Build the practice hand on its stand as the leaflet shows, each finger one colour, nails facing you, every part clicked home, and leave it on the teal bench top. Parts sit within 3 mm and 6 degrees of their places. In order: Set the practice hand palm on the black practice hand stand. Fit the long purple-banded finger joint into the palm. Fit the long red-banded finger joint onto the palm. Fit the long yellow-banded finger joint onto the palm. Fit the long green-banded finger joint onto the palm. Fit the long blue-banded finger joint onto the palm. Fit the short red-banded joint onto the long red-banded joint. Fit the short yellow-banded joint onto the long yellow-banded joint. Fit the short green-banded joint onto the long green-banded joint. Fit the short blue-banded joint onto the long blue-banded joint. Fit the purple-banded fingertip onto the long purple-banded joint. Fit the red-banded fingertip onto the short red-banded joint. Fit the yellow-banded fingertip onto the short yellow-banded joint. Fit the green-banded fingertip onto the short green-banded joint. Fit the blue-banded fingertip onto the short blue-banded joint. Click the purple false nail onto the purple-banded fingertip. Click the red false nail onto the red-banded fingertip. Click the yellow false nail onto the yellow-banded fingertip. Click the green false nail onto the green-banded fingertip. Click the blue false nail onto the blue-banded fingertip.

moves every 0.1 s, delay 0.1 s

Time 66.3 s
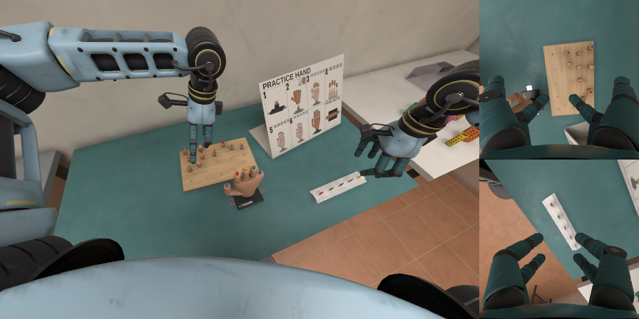C555 R587591309500600500513500599045t519469631i519531631m481531631r481469631e627543244 L468589330476597495485501599112t519584622i519416622m481476631r481524631e413527301

L442547539501522501500
L445547538502520501500
L449547535502519501500
L457545528502515501500
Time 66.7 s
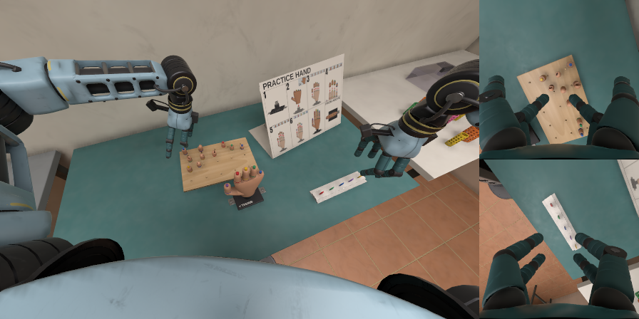C555 R587591309500600500513500599045t519469631i519531631m481531631r481469631e627543244 L448605344475597502510501599112t519584622i519416622m481476631r481524631e403535297

L467542520501512501500
L481535511
L491528505
L498517501
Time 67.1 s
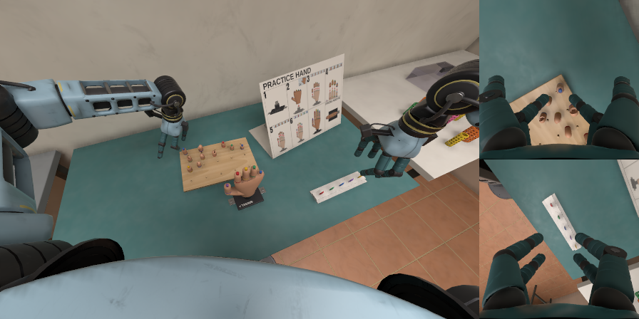C555 R587591309500600500513500599045t519469631i519531631m481531631r481469631e627543244 L437620351475597505523501597112t519584622i519416622m481476631r481524631e400542296

L499508499
hold
hold
hold
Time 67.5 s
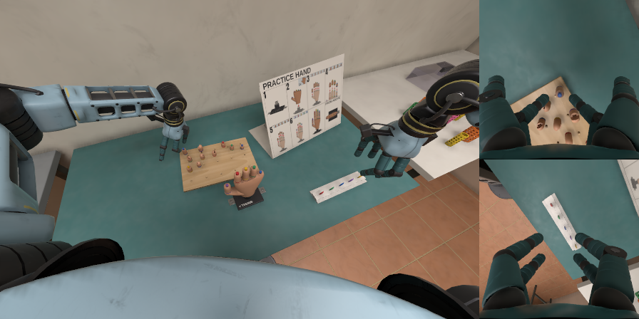C555 R587591309500600500513500599045t519469631i519531631m481531631r481469631e627543244 L437623351474597506524501597112t519584622i519416622m481476631r481524631e400543297

L500500500500506500500
L500501501500512500500
L501502502500516500500
L501503501501517499500e498497498
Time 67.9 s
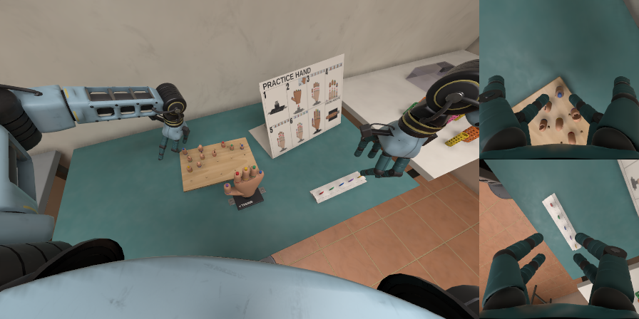C555 R587591309500600500513500599045t519469631i519531631m481531631r481469631e627543244 L437623351475596508532501595112t519584622i519416622m481476631r481524631e400543296

L501503501501517499500
L501504501500516500500
L500512501500511500500
L500521500
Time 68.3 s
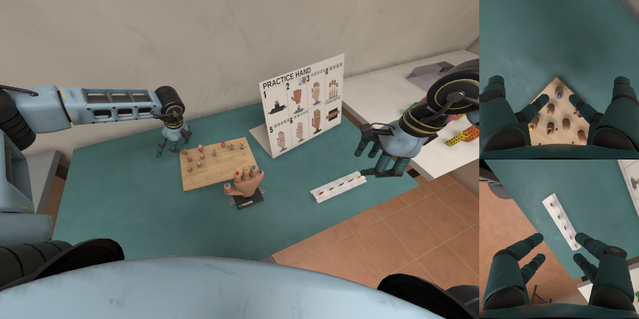C555 R587591310500600500513500599045t519469631i519531631m481531631r481469631e627543244 L438624352477597513550500586112t519584622i519416622m481476631r481524631e399542296

L499522499
L500517499
L500509499
hold
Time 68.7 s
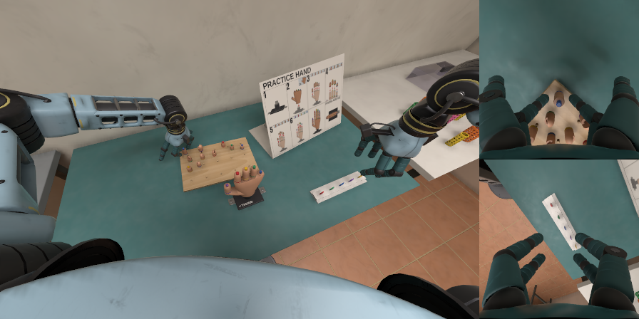C555 R587591309500600500513500599045t519469631i519531631m481531631r481469631e627542244 L438631352478597513553500585112t519584622i519416622m481476631r481524631e400545296

hold
hold
Lm500508501r500492502
Lm500512499r500487499
Lm500513498r500486497
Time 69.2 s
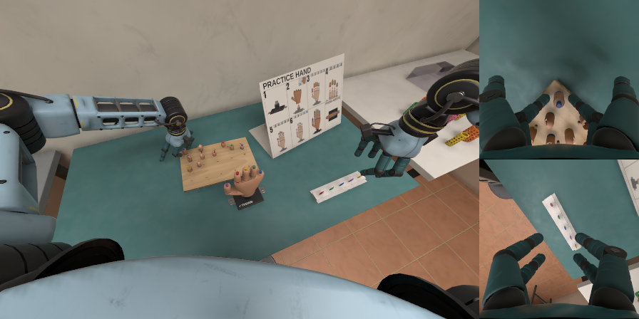C555 R587591309500600500513500599045t519469631i519531631m481531631r481469631e627543244 L438632352478597514553500585112t519584622i519416622m481479631r481521632e400546297

Lm500514497r500485496
Lm500514496r500485495
Lm500514495r500484493
hold
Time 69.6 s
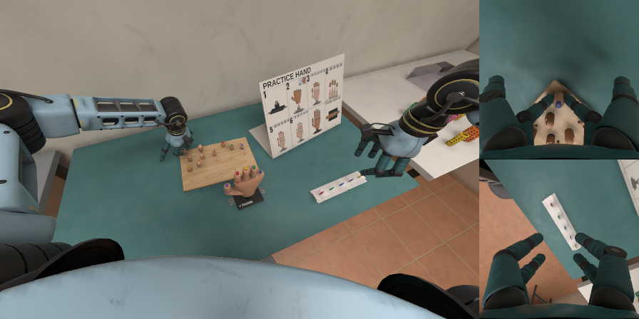C555 R587591309500600500513500599045t519469631i519531631m481531631r481469631e627543244 L438632352478597514553500585112t519584622i519416622m481486631r481514631e400546297

hold
Lm500515494
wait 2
L500487499
L503474498500499500500
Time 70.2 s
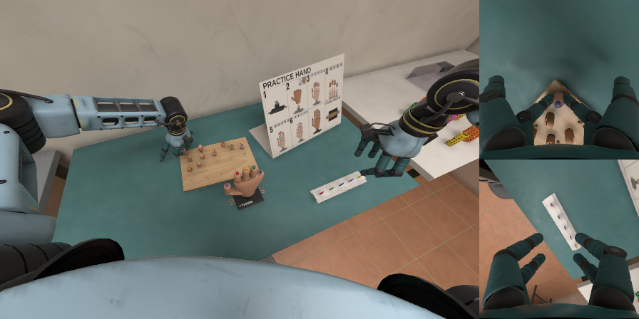C555 R587591309500600500513500599045t519469631i519531631m481531631r481469631e627543244 L438632352478597514553500585112t519584622i519416622m481485631r481513631e400546297

L516460494500495500500
L532453489500490500500
L549451484500486500500
L560453482500484500500
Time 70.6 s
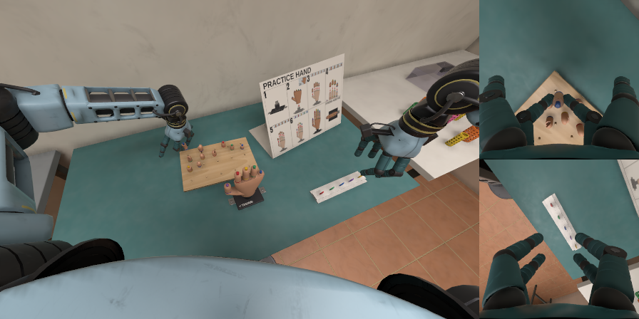C555 R587591309500600500513500599045t519469631i519531631m481531631r481469631e627543244 L443620351478597513548499588112t519584622i519416622m481485631r481513631e400541297

L565456480499482500500e543479521
L567458479499481500500
L568458478499480500500
L568459477499480500500
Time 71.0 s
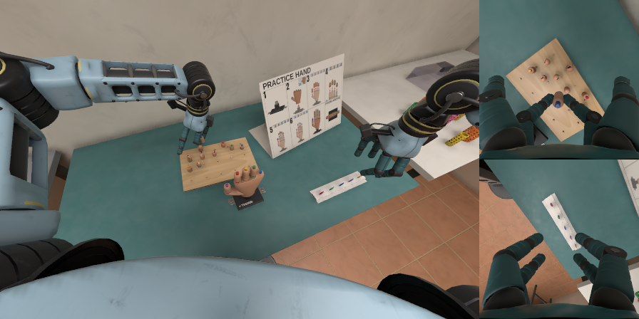C555 R587591309500600500513500599045t519469631i519531631m481531631r481469631e627543244 L464604345475597508529499596112t519584622i519416622m481485631r481513631e413534303

L568461474499480500500
L567464469500480500500
L563470460500481499500
L558477451500482499500
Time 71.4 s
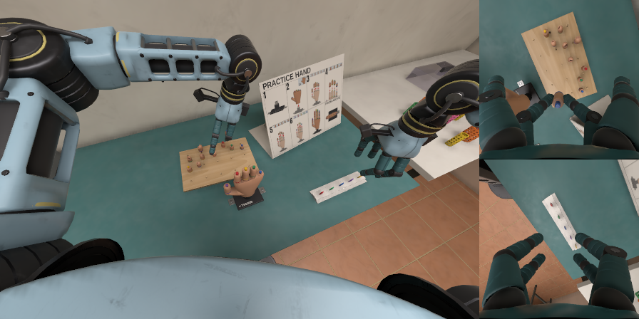C555 R587591309500600500513500599045t519469631i519531631m481531631r481469631e627543244 L489590336473596501504500600112t519584622i519416622m481485631r481513631e432529307

L549488445500483499500
L541498443499485499500e534493496
L531508450499489499500
L522516461499492499500
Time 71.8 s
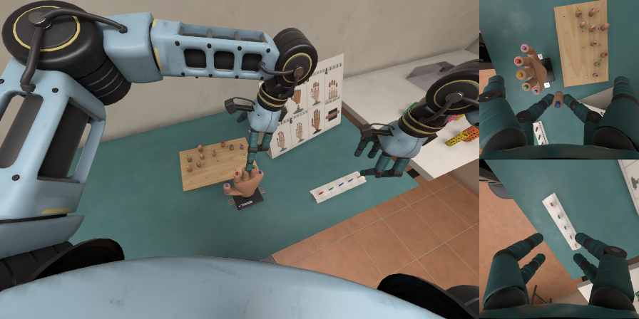C555 R587591309500600500513500599045t519469631i519531631m481531631r481469631e626543244 L508585318474596496483499599112t519584622i519416622m481485631r481513631e447525307

L512521476
L505522489
L500515496
hold
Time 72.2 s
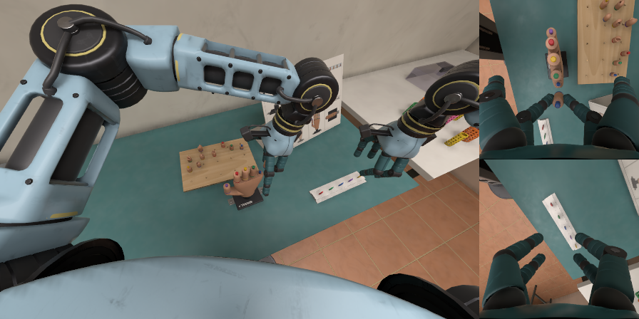C555 R587591310500600500513500599045t519469631i519531631m481531631r481469631e626543244 L514591308474596494476500597112t519584622i519416622m481485631r481513631e452527307

hold
hold
hold
hold
L499499500500499500500
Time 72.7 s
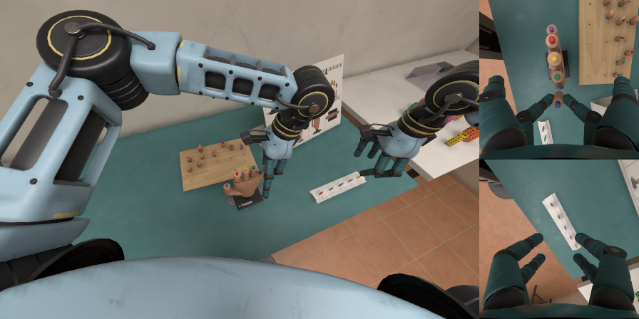C555 R587591310500600500513500599045t519469631i519531631m481531631r481469631e626543244 L514593308475597494476500597112t519584622i519416622m481485631r481513631e452528307

L496499499
L491499498
L488500497
L489501497
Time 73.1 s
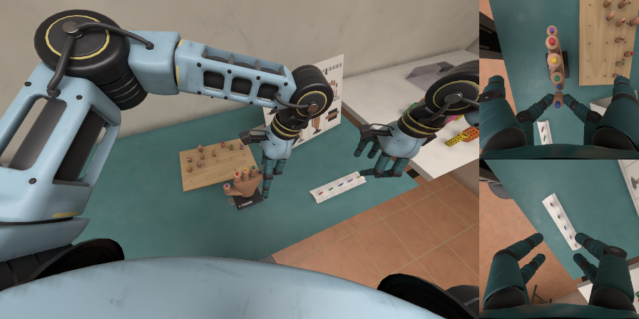C555 R587592310500600500513500599045t519469631i519531631m481531631r481469631e626543244 L513593308475597493475500597112t519584622i519416622m481485631r481513631e451527307

L492503498
L496505499
L498507499
L499507499
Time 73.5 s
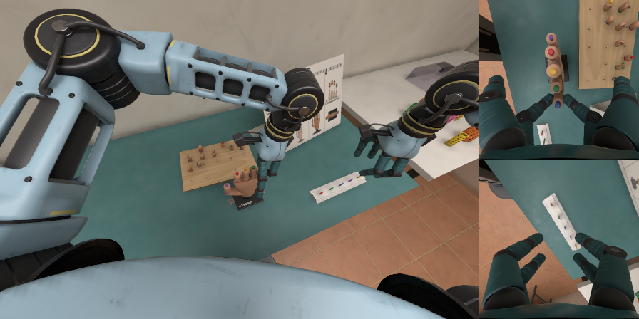C555 R587591310500600500513500599045t519469631i519531631m481531631r481469631e627543244 L511594307475597493475500597112t519584622i519416622m481485631r481513631e449528307

L499508499
L498508499
L498509500
L498510500
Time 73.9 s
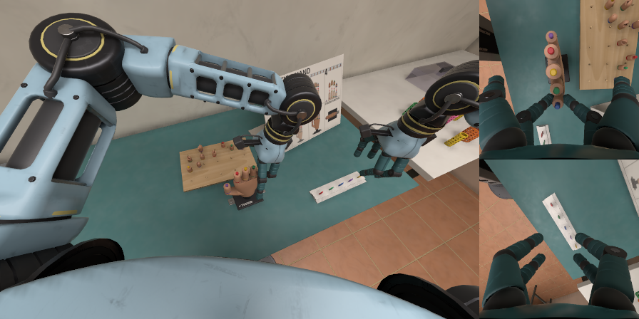C555 R587591310500600500513500599045t519469631i519531631m481531631r481469631e627543245 L511596307475597494475500597112t519584622i519416622m481485631r481513630e449529308

L498510500
L498510499
L498508499
hold
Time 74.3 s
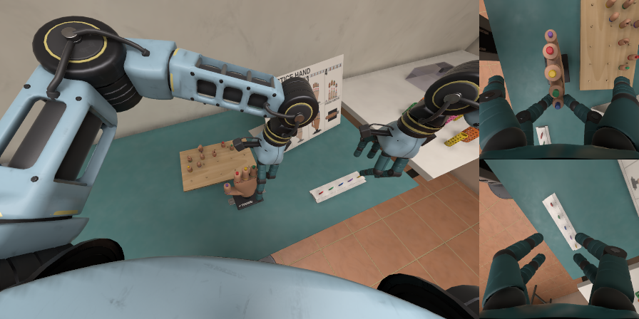C555 R587592310500600500513500599045t519469631i519531631m481531631r481469631e627543245 L511598308476597494475500597112t519584622i519416622m481486631r481513630e449529308

L498505500
L499502500
L499500500
hold
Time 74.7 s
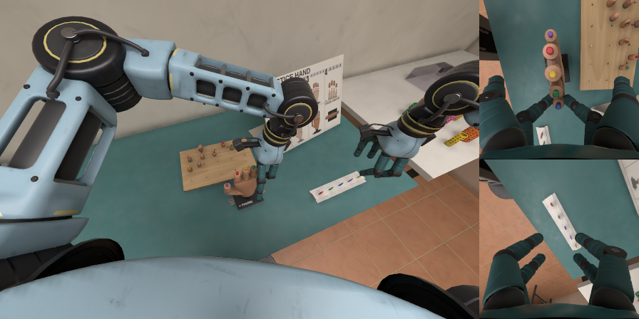C555 R587592310500600500513500599045t519469631i519531631m481531631r481469631e627543245 L511598308476597494475500597112t519584622i519416622m481486630r481513630e449529309

hold
hold
Lm500490500r500509499
Lm500491499r500507498
Lr500507498
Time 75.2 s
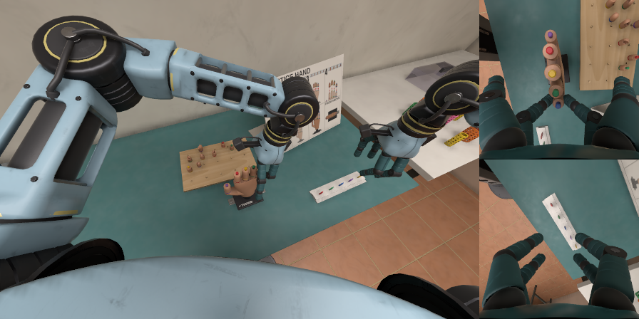C555 R587591310500600500513500599045t519469631i519531631m481531631r481469631e627543245 L511598307475597493475500597112t519584622i519416622m481485631r481514630e449529308

Lm500492500r500510500
Lm500497501r500506502
Lm500499501
Lr500500502
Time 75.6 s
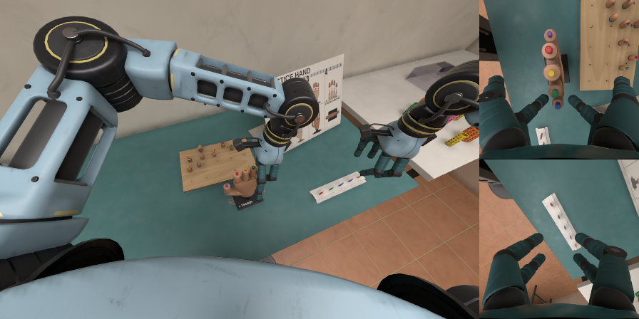C555 R587591309500600500513500599045t519469631i519531631m481531631r481469631e626543244 L510598307475597493475500597112t519584622i519416622m481475630r481524629e449529308

hold
Lm500501500
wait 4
L498499499
hold
hold
hold
L498489499
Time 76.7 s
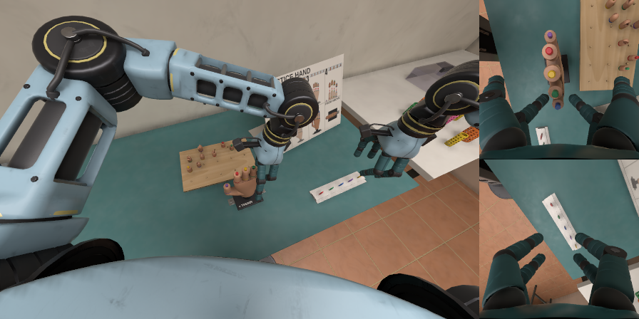C555 R587591310500600500513500599045t519469631i519531631m481531631r481469631e626543244 L510598307475597493475500597112t519584622i519416622m481476631r481524631e449529308

L497477501
L491463510
L485457522500499500500
L477463534500497500500
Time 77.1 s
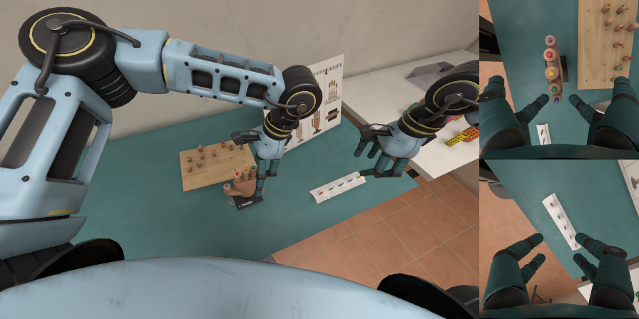C555 R587591310500600500513500599045t519469631i519531631m481531631r481469631e626543244 L509591308475597494475500597112t519584622i519416622m481476631r481524631e447526307

L471477543
L467499549500496501500
L465518553500496501500
L465535553501496501500
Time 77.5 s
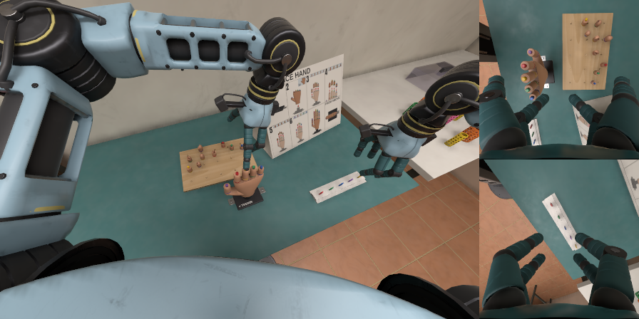C555 R587591310500600500513500599045t519469631i519531631m481531631r481469631e627543244 L500582322476597492472501596112t519584622i519416622m481476631r481524631e440524307

L466545551501496500500
L467551549501496500500
L468552548501496500500
L470552545502497501500
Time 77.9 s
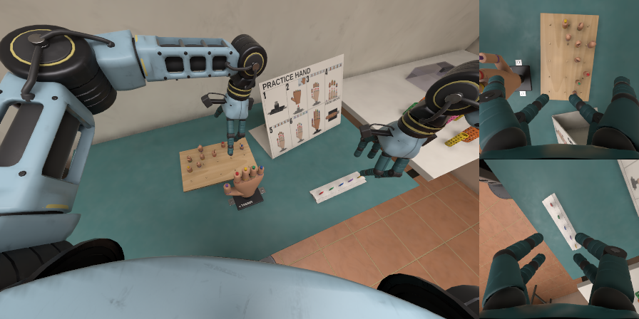C555 R587591309500600500513500599045t519469631i519531631m481531631r481469631e627543244 L489596341476597490467502594112t519584622i519416622m481476631r481524631e435533309

L473550541502497501500
L478547532
L483542522502498500500
L490534512
